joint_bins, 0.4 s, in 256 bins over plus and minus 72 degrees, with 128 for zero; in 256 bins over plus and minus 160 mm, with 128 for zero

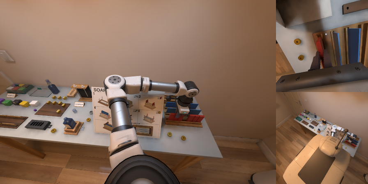R joints -29 96 94 114 86 84 4, 636 -211 944, 0 1 -100, 100 1 0, 11. Torso joints 689. Base. Camera 252 8 1485, 73 7 -68, 10 -100 0

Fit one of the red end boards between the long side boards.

127 131 123 128 123 131 129 1 128 128 128 128
